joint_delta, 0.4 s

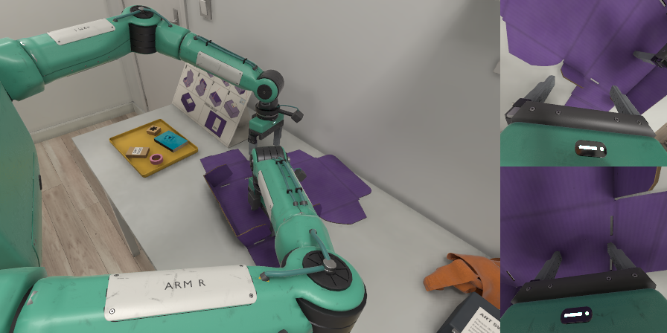R joints 76 18 -97 86 78 -78 70, 588 -23 15, 0 0 -100, 0 -100 0, 92. L joints 94 26 -110 76 100 -72 -20, 688 147 103, -2 -5 -100, -92 -38 3, 110. Torso joints 641. Base. Camera 294 -460 660, 37 66 -65, 88 -47 2

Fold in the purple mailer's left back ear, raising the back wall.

R492496493490497504494501 L486485493464481494258500 T499 B500500500
